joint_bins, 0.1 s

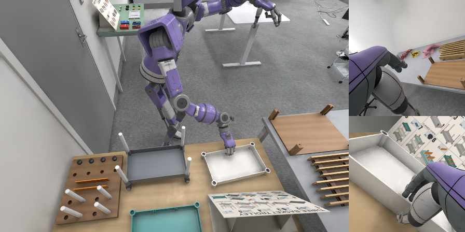R joints 41 23 -47 61 -15 -63 96, 516 -292 9, 11 -13 -99, 67 -73 17, 29, tips 15 25 124, 21 69 125, 4 70 125, -12 69 122. L joints 93 62 -42 124 66 -81 40, 484 199 577, 33 -9 -94, -91 24 -34, 96, tips 15 12 123, 24 -106 124, 6 -106 126, -10 -41 66. Torso joints 498. Base. Camera 406 -904 989, -25 58 -77, 92 39 0

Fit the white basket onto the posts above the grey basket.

128 127 128 125 127 130 129 56 128 128 128 128 127 128 128 127 128 128 127 128 128 128 128 128 128 128 128 255 128 128 128 128 128 128 128 128 128 128 128 128 128 128 128 128
